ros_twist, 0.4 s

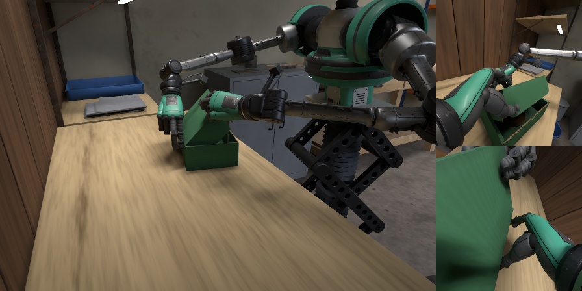R 606 82 903, 1 4 -100, 9 100 4, 96, tips 13 -10 124, 24 102 126, 6 102 125, -10 40 66, -22 40 59. L 486 136 1003, 0 -82 -57, -89 26 -37, 51, tips 17 -13 125, 24 -80 125, 6 -80 125, -10 -40 66, -21 -39 59. Base. Camera 642 912 1241, -18 -90 -40, -98 19 -1

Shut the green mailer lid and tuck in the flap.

right_twist: {linear: {x: 0.000, y: 0.000, z: 0.000}, angular: {x: 0.00, y: 0.00, z: 0.00}}
right_gripper: {position: 0.083}
right_thumb: {thumb_x: -0.002, thumb_y: 0.017, thumb_z: 0.003}
right_index: {index_x: -0.002, index_y: -0.006, index_z: 0.000}
right_middle: {middle_x: 0.000, middle_y: -0.008, middle_z: 0.000}
right_ring: {ring_x: 0.000, ring_y: -0.001, ring_z: -0.006}
right_little: {little_x: 0.002, little_y: 0.000, little_z: -0.007}
left_twist: {linear: {x: -0.002, y: 0.000, z: -0.054}, angular: {x: 0.01, y: -0.18, z: 0.01}}
left_gripper: {position: 0.049}
left_thumb: {thumb_x: -0.001, thumb_y: -0.002, thumb_z: -0.002}
left_index: {index_x: 0.000, index_y: 0.000, index_z: 0.000}
left_middle: {middle_x: 0.000, middle_y: 0.000, middle_z: 0.000}
left_ring: {ring_x: 0.000, ring_y: 0.000, ring_z: 0.000}
left_little: {little_x: 0.000, little_y: 0.000, little_z: 0.000}
cmd_vel: {linear: {x: 0.000, y: 0.000}, angular: {z: 0.000}}
